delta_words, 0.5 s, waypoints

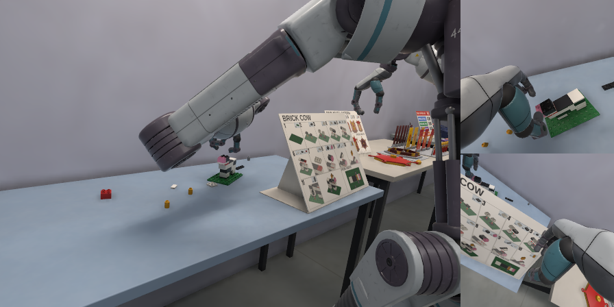R 582 55 1186, 15 98 -16, -64 22 74, 45, tips 21 26 153, 30 90 155, 5 91 154. L -6 267 1106, -1 100 2, 91 2 -41, 26, tips 24 -26 133, 25 -90 135, 9 -54 90. Base. Camera 394, 2 24 97, 100 -9 0

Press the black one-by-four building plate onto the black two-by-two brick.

R down 1 away 1 tipaway 0 open 1t500500500i500500500m500500500 L right 67 up 2 away 168 tipnear 1 cw 7 close 1t500500500i500500500m500499503 B500500500
